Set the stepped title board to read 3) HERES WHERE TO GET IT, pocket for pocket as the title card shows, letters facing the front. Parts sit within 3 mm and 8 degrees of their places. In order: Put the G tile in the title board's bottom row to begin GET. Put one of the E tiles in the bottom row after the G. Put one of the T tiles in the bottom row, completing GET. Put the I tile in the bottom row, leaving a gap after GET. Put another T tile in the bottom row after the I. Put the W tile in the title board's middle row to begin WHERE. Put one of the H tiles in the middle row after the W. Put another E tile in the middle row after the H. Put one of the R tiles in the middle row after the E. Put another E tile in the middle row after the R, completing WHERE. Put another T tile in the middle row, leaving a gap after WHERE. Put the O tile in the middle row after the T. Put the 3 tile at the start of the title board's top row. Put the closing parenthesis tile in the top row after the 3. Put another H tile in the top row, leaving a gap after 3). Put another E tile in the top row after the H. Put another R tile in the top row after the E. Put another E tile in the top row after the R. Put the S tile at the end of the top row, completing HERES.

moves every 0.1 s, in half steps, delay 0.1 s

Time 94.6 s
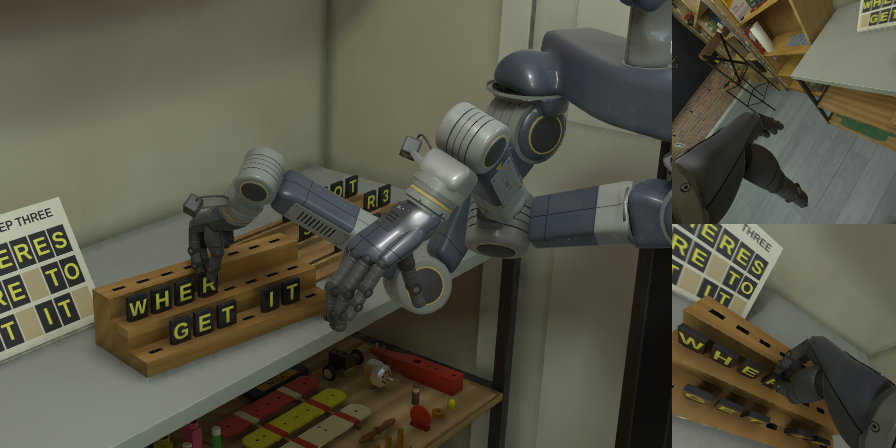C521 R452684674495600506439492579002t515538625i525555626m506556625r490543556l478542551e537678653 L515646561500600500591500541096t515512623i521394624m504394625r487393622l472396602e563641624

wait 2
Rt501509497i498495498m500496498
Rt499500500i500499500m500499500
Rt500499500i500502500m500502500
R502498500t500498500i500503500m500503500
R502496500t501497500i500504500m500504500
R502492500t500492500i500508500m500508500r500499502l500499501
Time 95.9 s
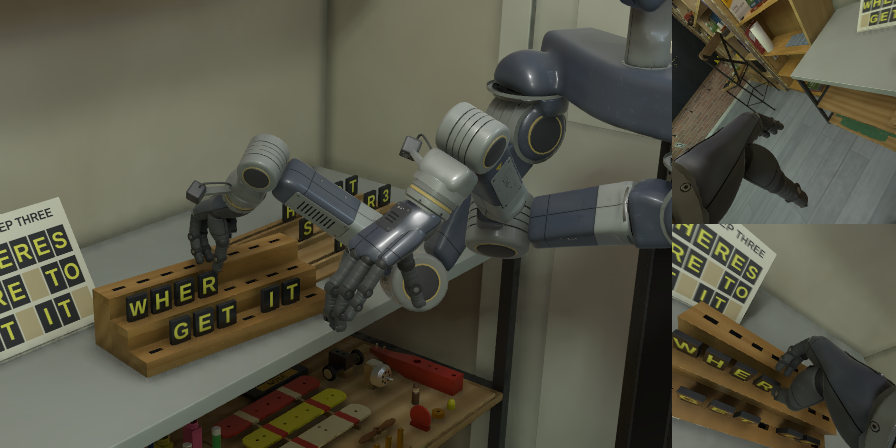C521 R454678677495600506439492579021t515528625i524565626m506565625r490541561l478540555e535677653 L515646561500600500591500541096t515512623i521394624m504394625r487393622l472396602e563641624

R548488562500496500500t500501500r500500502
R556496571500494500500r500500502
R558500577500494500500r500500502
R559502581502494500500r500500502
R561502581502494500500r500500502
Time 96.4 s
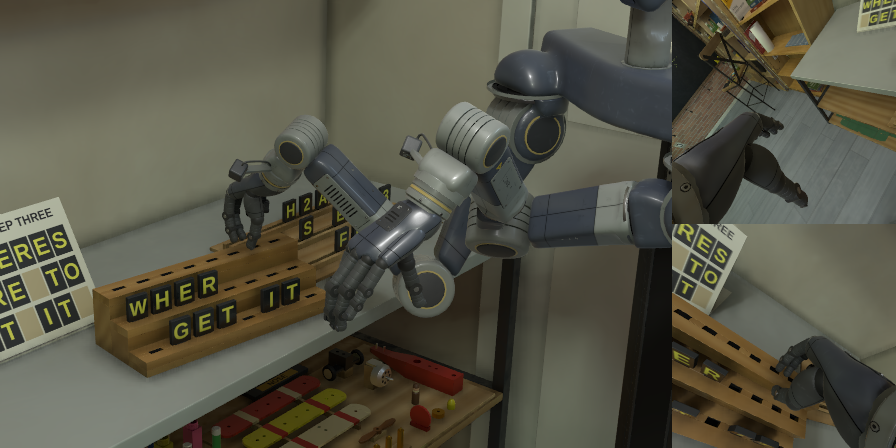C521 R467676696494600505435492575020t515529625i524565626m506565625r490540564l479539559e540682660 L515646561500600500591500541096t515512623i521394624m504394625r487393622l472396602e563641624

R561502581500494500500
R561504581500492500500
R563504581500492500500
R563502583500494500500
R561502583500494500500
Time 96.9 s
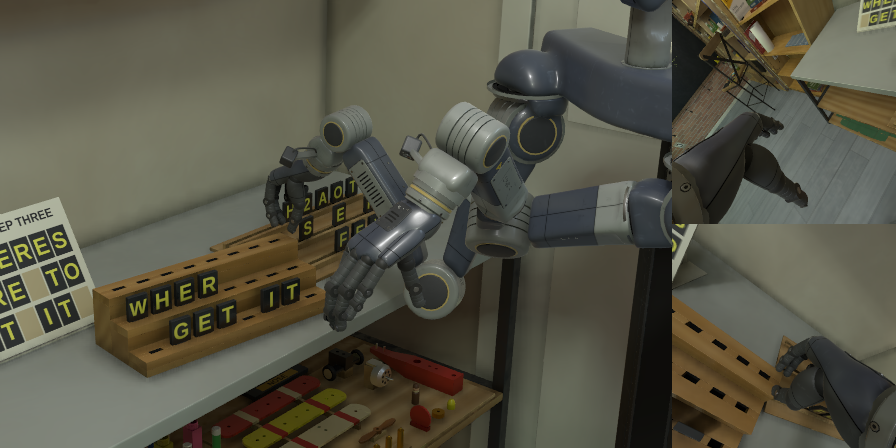C521 R484678719494600505430492571020t515529625i524565626m506565625r490540566l479539559e546687668 L515646561500600500591500541096t515512623i521394624m504394625r487393622l472396602e563641624

R561502581500494500500
R561502581502494500500
R561502581502494500500
R561504579500494500500
R558504577500494500500
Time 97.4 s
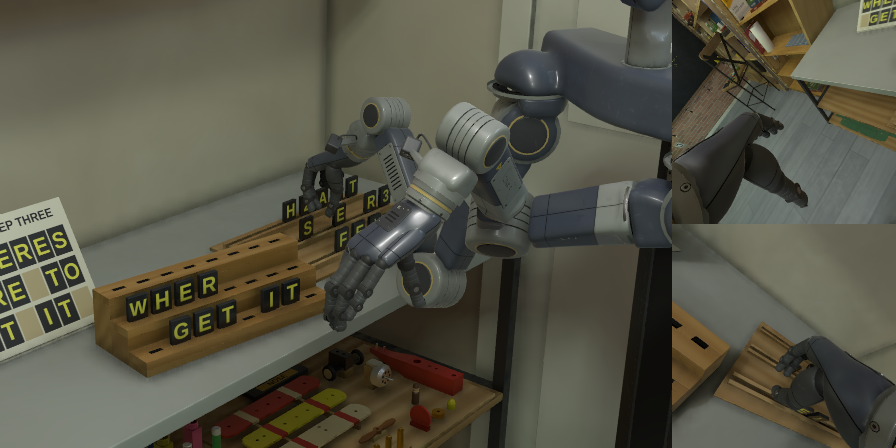C521 R500679742494600505425492566020t515529625i524565626m506565625r490540566l479539559e545688677 L515646561500600500591500541096t515512623i521394624m504394625r487393622l472396602e563641624

R558508577500496500500
R556512573500496500500
R549520564e496492529
R541530551e504500516
R526538531
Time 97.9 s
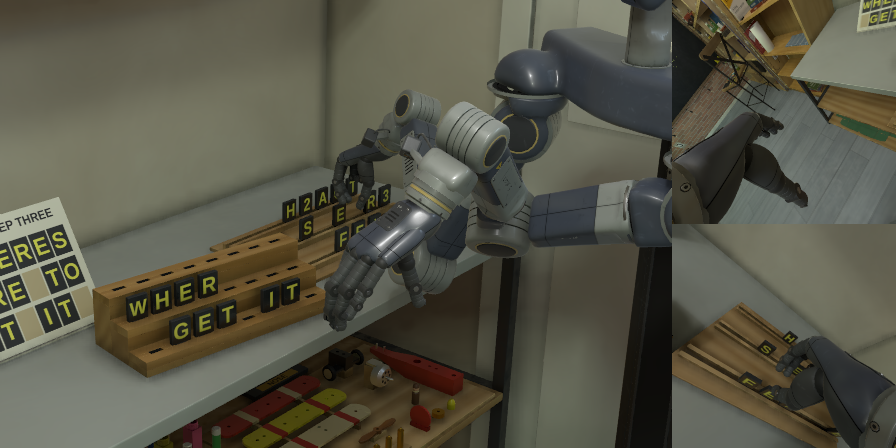C521 R515683762494600504423492563020t515529625i524565626m506565625r490540566l479539559e542685689 L515646561500600500591500541096t515512623i521394624m504394625r487393622l472396602e563641624

R514538514
R506522503
hold
hold
hold
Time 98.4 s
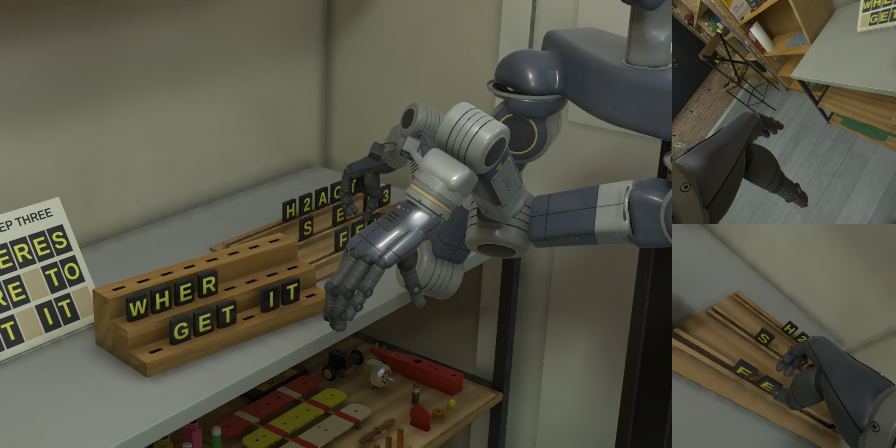C521 R517690765494600504423492563020t515529625i524565626m506565625r490540566l479539559e545687688 L515646561500600500591500541096t515512623i521394624m504394625r487393622l472396602e563641624

R502514500t500506500i500495500m500496500
R502530500i500494500m500495500
R502526498t500506499i500494499
R502514498t500506499i500493499m500495500
Rt500505500i500494500m500495500
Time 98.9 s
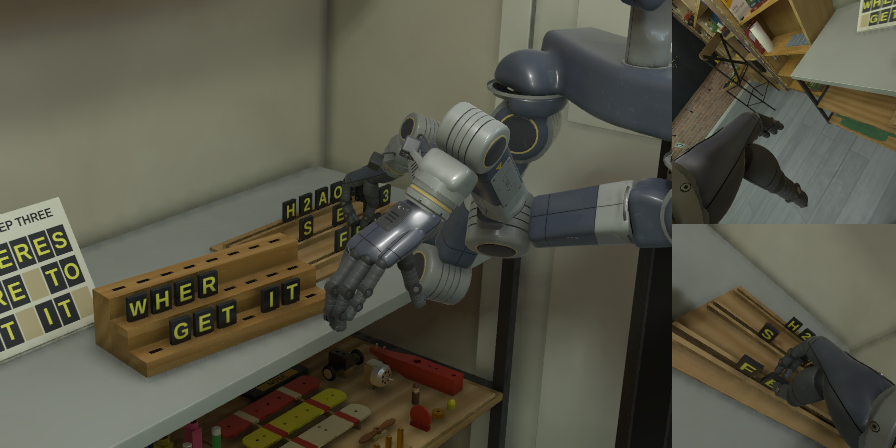C521 R517695765494600505423492563008t515535624i524558625m506560625r490540566l479539559e548689686 L515646561500600500591500541096t515512623i521394624m504394625r487393622l472396602e563641624

Rt500502500m500495500
Ri500499500m500499500
R502500500t501508497i499497498m500498498r500500499l500500499
Rt501515494i498495497m500495497r500500497l500500498
Rt502518493i498492496m500493496l501500497
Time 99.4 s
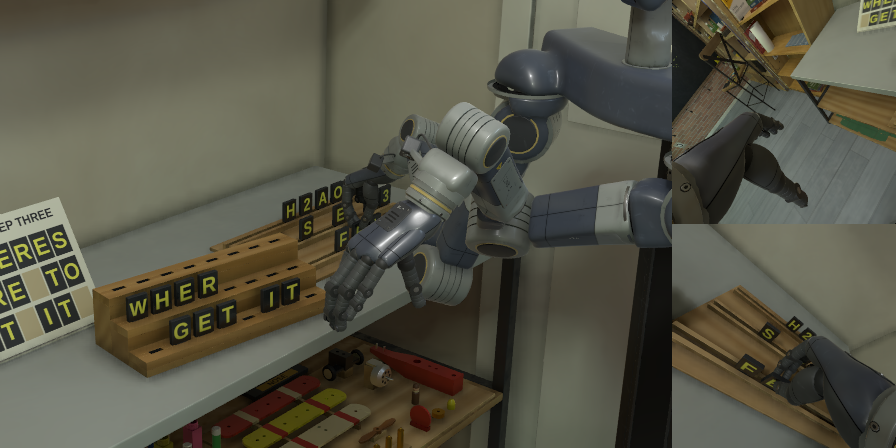C521 R517695765494600505423492563004t515537624i524556626m506557625r490540565l479539559e549689686 L515646561500600500591500541096t515512623i521394624m504394625r487393622l472396602e563641624

R502496500t502516494r500500497
R502490500i498490496m499492496r500500497l501501497
R502474500i498491497
R502458498r500500497l500500498
R499438494r500500497l500500498
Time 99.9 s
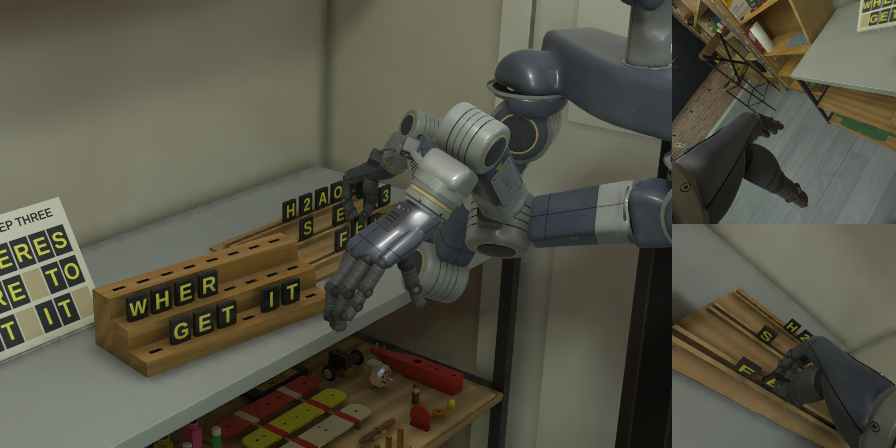C521 R517692765494600505423492563003t515538624i523556625m506557625r490540561l479540555e547688687 L515646561500600500591500541096t515512623i521394624m504394625r487393622l472396602e563641624

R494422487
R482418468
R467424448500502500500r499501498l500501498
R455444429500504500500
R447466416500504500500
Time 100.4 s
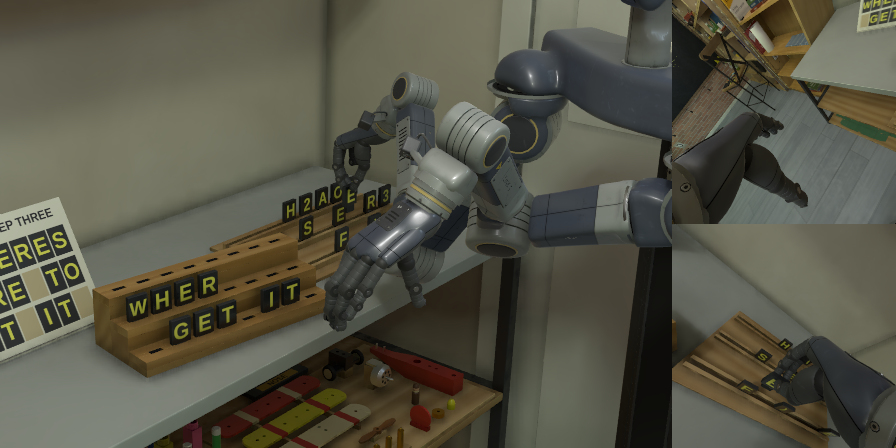C521 R511672756494600505424492564003t515538624i523556625m505557625r490541557l479540552e537681691 L515646561500600500591500541096t515512623i521394624m504394625r487393622l472396602e563641624

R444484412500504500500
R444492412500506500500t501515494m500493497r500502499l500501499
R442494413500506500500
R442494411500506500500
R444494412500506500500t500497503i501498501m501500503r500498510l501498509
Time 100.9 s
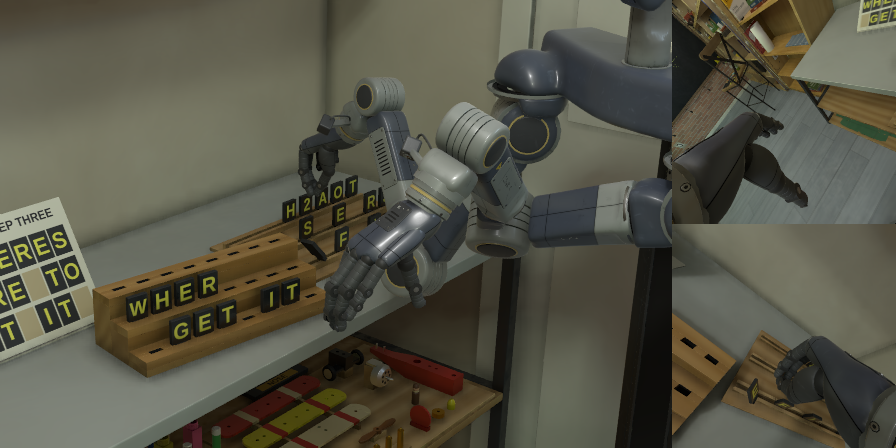C521 R494668732494600506427492568000t515545622i523553624m505552623r490543556l478542551e538683678 L515646561500600500591500541096t515512623i521394624m504394625r487393622l472396602e563641624

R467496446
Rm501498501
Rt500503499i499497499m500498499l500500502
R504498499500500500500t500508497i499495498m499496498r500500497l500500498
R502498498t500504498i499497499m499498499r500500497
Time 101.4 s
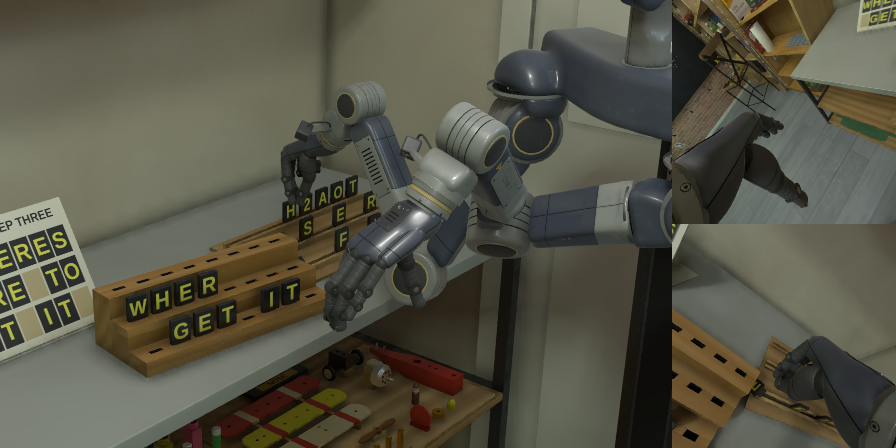C521 R488668722495600506429492570000t516542624i524552626m506551625r490540566l479539559e538683673 L515646561500600500591500541096t515512623i521394624m504394625r487393622l472396602e563641624

R502498498t500503499r500500498
Rt500497501i501506502m500496497
Rt499480504i501522504m499489484
Rt499468503i497537502m499487466r500500501
Rt499461500i494541498m500495458r500500502l500500501
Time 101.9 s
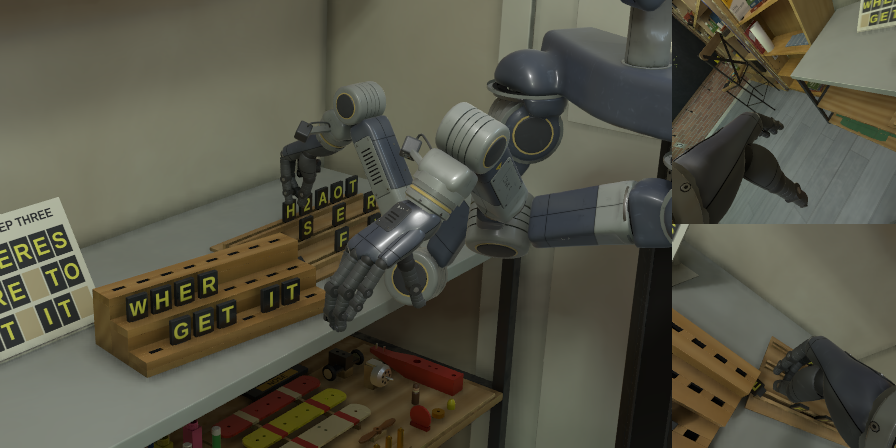C521 R488668722495600506429492570006t515532627i525565629m505543615r490540563l479539557e538683672 L515646561500600500591500541096t515512623i521394624m504394625r487393622l472396602e563641624

Rt501469498i492533495m501504468l500500502
Rt501475496i495520496r500500502
Rt500485496i496509497
Rm501501498
Rt499504500i498496501
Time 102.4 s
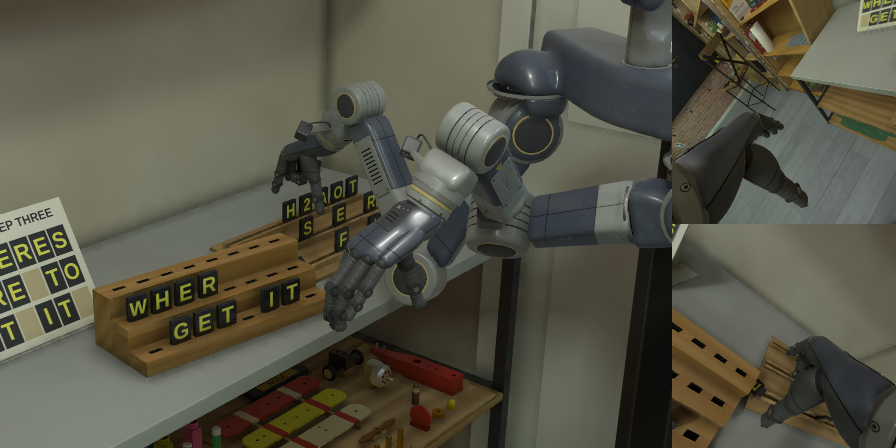C521 R488668722495600506429492570069t515490624i516604624m506543575r490540566l479539559e538683673 L515646561500600500591500541096t515512623i521394624m504394625r487393622l472396602e563641624

R501490504500502502500t500514501i499488501
R499484508498506502500t501515499i500488501
R496488517499508504500t500513493i500490498
R495498525499508504500t500512485i500491489
R495514525497510504500t501511485i501488483
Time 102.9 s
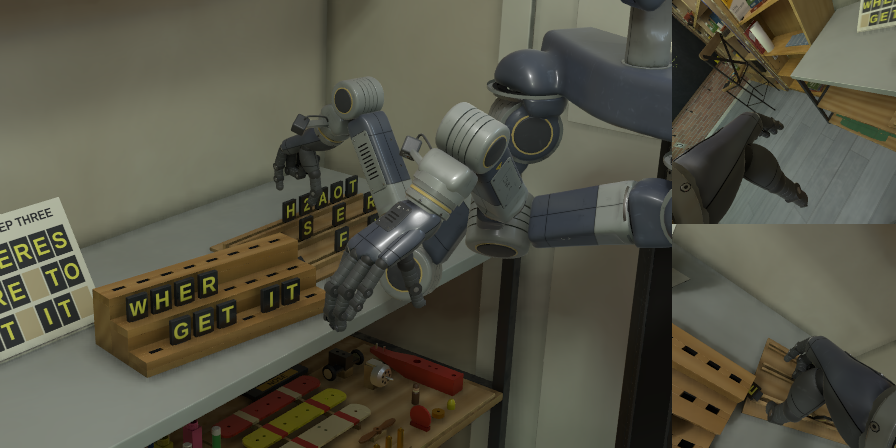C521 R487666725493600506432491573044t515507620i515589625m507544574r490540566l479539559e536682673 L515646561500600500591500541096t515512623i521394624m504394625r487393622l472396602e563641624

R498532518497512506500t500505495i500493492
R499546510497514508500t500505498i500496499m500500498r500500499l500500499
R501554506497516508500t500500498i500499497m499500500r500500501l501500500
R502556504497516506500t500503498i500496497m500500499r500500499
R502558504497514508500t500506499i501493497m500500497r500500497l500500498
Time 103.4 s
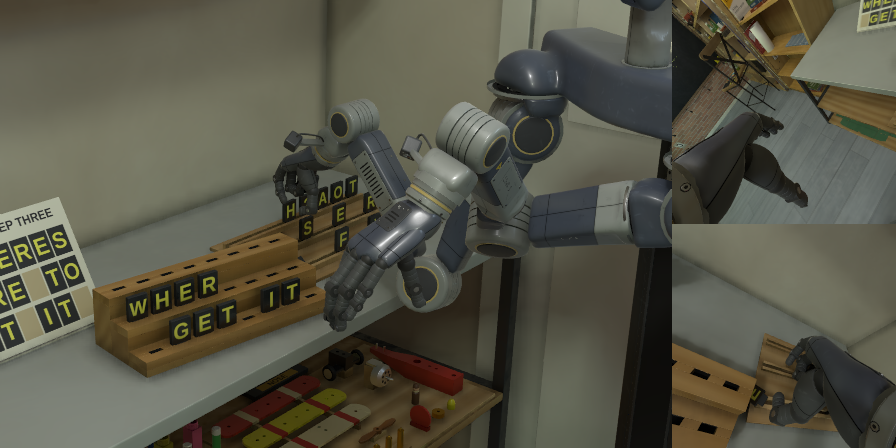C521 R486678729487599503443490581029t516516609i516578612m506544574r490540566l479539559e544687672 L515646561500600500591500541096t515512623i521394624m504394625r487393622l472396602e563641624

R502556502499514508500t500500498i500500497m500500501r500500501l500500501
R504554501499516508500t500500499i500501499m500500501r500500501l500500501
R504550499499514508500t501504497i501497496m500500499r500501499l500500499
R504544498499512506500t500498500i500502499m500500501r500500501l500500501
R502538498499510504500t500497500r500500501l500500501
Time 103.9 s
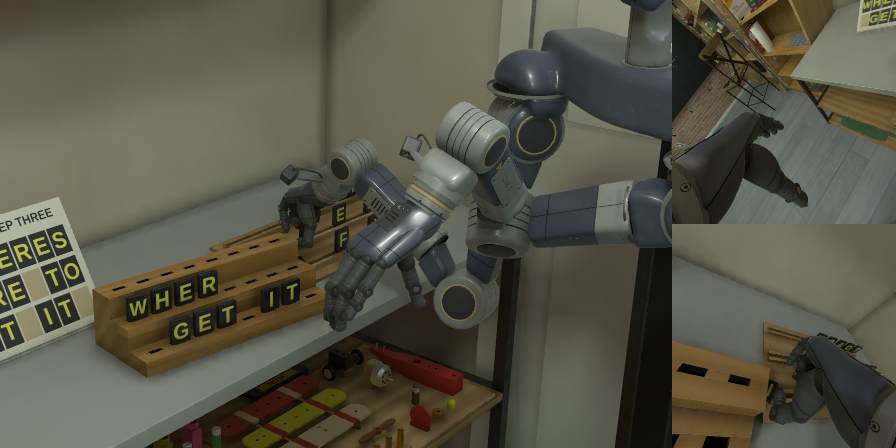C521 R485693730481598504455488589023t516520607i516574608m506544572r490541565l479539558e559693672 L515646561500600500591500541096t515512623i521394624m504394625r487393622l472396602e563641624

R502534500499506504500
R504528499
R504522499500502500500
hold
R502502498
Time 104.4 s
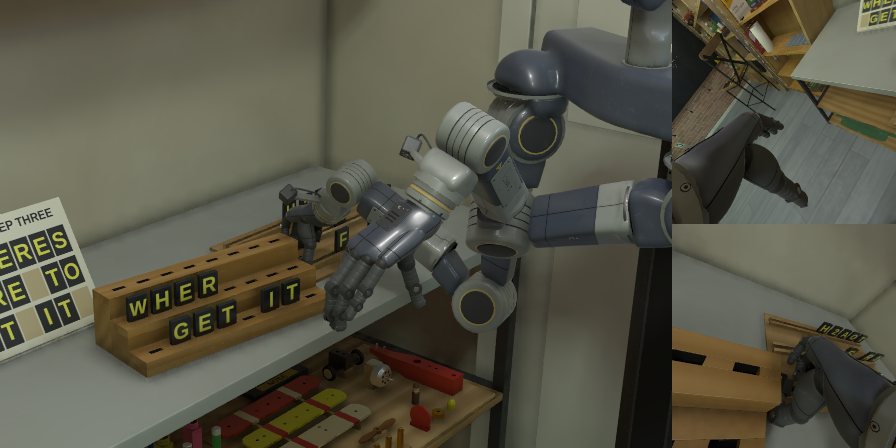C521 R485701730479598504460488591029t516516607i516578608m506544574r490540566l479539560e567695672 L515646561500600500591500541096t515512623i521394624m504394625r487393622l472396602e563641624

hold
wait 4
R502496502
hold
R504498499
hold
